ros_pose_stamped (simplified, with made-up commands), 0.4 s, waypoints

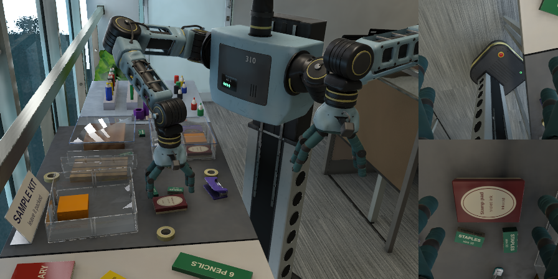R 380 1 863, 0 0 -100, 89 -45 0, 96, tips 19 -56 131, 19 56 131, -19 56 131, -19 -56 131. L 273 391 1063, 0 0 -100, 67 -74 0, 112, tips 19 66 131, 19 -66 131, -19 -66 131, -19 66 131. Base. Camera 964 740 1451, -64 -65 -42, -73 69 4
right_pose: {position: {x: 0.3804, y: 0.0013, z: 0.8632}, orientation: {x: -0.852, y: -0.524, z: 0.001, w: 0.001}}
right_gripper: {position: 0.0957}
right_thumb: {thumb_x: 0.0186, thumb_y: -0.0561, thumb_z: 0.1312}
right_index: {index_x: 0.0186, index_y: 0.0557, index_z: 0.1312}
right_middle: {middle_x: -0.0186, middle_y: 0.0557, middle_z: 0.1313}
right_ring: {ring_x: -0.0186, ring_y: -0.0557, ring_z: 0.1313}
left_pose: {position: {x: 0.2727, y: 0.3907, z: 1.0631}, orientation: {x: 0.933, y: 0.361, z: 0.002, w: 0.002}}
left_gripper: {position: 0.1117}
left_thumb: {thumb_x: 0.0186, thumb_y: 0.0661, thumb_z: 0.1310}
left_index: {index_x: 0.0186, index_y: -0.0661, index_z: 0.1310}
left_middle: {middle_x: -0.0186, middle_y: -0.0661, middle_z: 0.1310}
left_ring: {ring_x: -0.0186, ring_y: 0.0661, ring_z: 0.1310}
base: {forward: 0.0000, left: 0.0000, turn_left: 0.000}

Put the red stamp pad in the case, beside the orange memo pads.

right_pose: {position: {x: 0.3796, y: 0.0021, z: 0.8139}, orientation: {x: -0.854, y: -0.520, z: 0.001, w: 0.002}}
right_gripper: {position: 0.0959}
right_thumb: {thumb_x: 0.0186, thumb_y: -0.0564, thumb_z: 0.1312}
right_index: {index_x: 0.0186, index_y: 0.0561, index_z: 0.1311}
right_middle: {middle_x: -0.0186, middle_y: 0.0561, middle_z: 0.1313}
right_ring: {ring_x: -0.0186, ring_y: -0.0560, ring_z: 0.1312}
left_pose: {position: {x: 0.2724, y: 0.3907, z: 1.0632}, orientation: {x: 0.933, y: 0.361, z: 0.002, w: 0.002}}
base: {forward: -0.0001, left: 0.0001, turn_left: 0.000}
